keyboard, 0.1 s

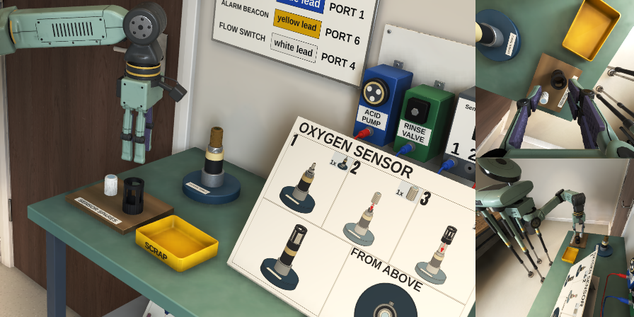R -135 539 1196, 1 100 0, -28 0 -96, 47. Base. Camera 688, 4 41 91, 99 -11 0

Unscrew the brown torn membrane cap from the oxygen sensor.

> d14 r9 w13 e12 x4
